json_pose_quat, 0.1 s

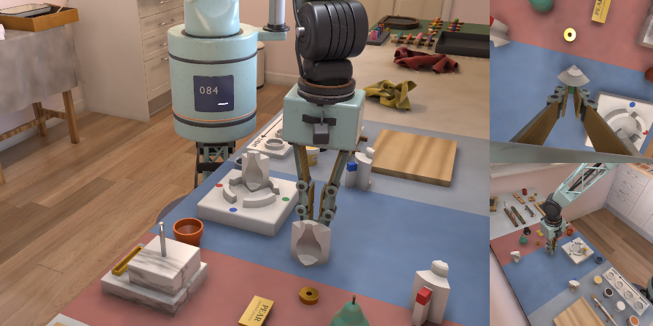R 867 183 65, 0 0 -100, -39 -92 0, 13. Base. Camera 1586 12 558, -89 5 -46, 6 100 0
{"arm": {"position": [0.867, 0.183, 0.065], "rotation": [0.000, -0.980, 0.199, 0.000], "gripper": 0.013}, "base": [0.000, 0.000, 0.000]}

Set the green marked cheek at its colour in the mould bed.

{"arm": {"position": [0.867, 0.183, 0.079], "rotation": [0.000, -0.977, 0.214, 0.000], "gripper": 0.001}}
